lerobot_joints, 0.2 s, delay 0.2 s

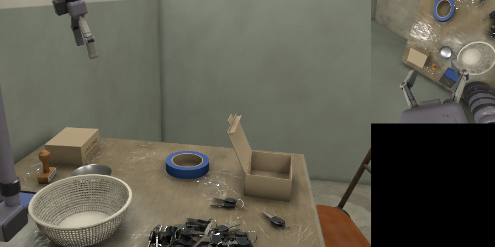R joints 24 15 117 8 32 -162, 377 -150 321, 28 -4 -96, -72 -67 -18, 77. Camera -337 -509 437, 92 19 -35, 20 -98 0
{"j1.pos": 23.7, "j2.pos": 15.3, "j3.pos": 117.1, "j4.pos": 7.9, "j5.pos": 32.2, "j6.pos": -161.8, "grip.pos": 84}

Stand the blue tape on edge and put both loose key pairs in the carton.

{"j1.pos": 19.5, "j2.pos": 26.2, "j3.pos": 110.1, "j4.pos": -18.8, "j5.pos": 34.0, "j6.pos": -127.0, "grip.pos": 52}
